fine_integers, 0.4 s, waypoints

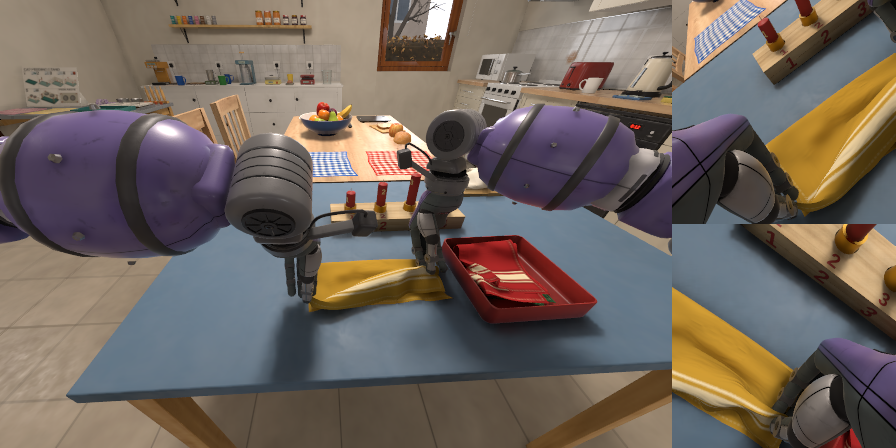R 522 -185 38, -70 0 -71, 71 0 -70, 0, tips 16 42 123, 21 56 125, 4 55 125, -13 51 122. L 482 27 36, -20 0 -98, -98 -1 20, 0, tips 12 -37 125, 20 -49 125, 4 -46 124, -13 -47 122. Base. Camera 235 -4 337, 82 -4 -57, -5 -100 0
52169,-18524,3755,-17632,-17641,7238,0,1560,4154,12301,2058,5639,12483,421,5525,12474,-1262,5067,12194,48250,2694,3595,21283,-21099,-2143,0,1219,-3709,12514,1983,-4891,12510,388,-4586,12416,-1256,-4659,12169,0,0,0

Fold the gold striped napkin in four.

51941,-18627,2854,-19158,-19159,5361,0,1674,5124,11980,2013,4848,12190,461,5233,12372,-1264,5110,12197,47802,2620,2211,21760,-21579,-1131,0,1639,-5551,11876,1948,-3870,12111,416,-4509,12393,-1256,-4656,12171,-9,-1,0
